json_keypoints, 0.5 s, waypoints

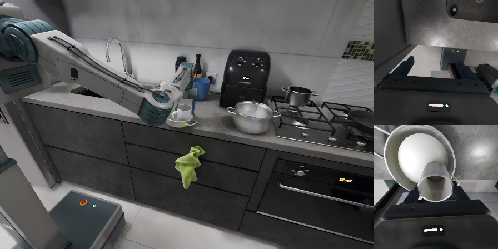R 438 -606 981, -15 0 -99, 9 -100 -1, 78. L 449 384 1197, 0 -1 -100, 0 -100 1, 110. Camera -369 -835 1411, 82 22 -52, 28 -96 3
{"right": {"points": [455.8, -606.0, 1099.8, 433.3, -557.6, 981.7, 442.2, -655.1, 980.7]}, "left": {"points": [449.3, 384.5, 1316.9, 449.2, 318.9, 1197.2, 449.3, 448.9, 1196.5]}}

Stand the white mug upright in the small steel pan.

{"right": {"points": [452.1, -616.1, 1084.4, 427.5, -573.8, 966.2, 435.3, -661.9, 966.2]}, "left": {"points": [450.6, 377.9, 1318.4, 450.4, 313.0, 1198.4, 450.6, 443.0, 1198.5]}}
